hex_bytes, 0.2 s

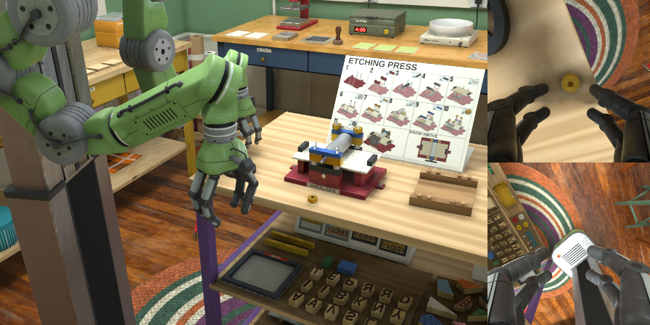R -55 518 873, 0 100 0, -81 0 -59, 48, tips 18 -32 146, 18 32 147, -18 32 146, -18 -32 147. L -19 679 1589, 10 99 6, -53 0 85, 52, tips 19 34 147, 18 -34 146, -18 -34 147, -18 34 146. Base. Camera 715, -2 43 90, 100 4 0

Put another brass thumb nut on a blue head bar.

8057FD8028008008009E68008008008008008008008008008008008008057FC801800800800967800800800800800800800800800800800800800800800
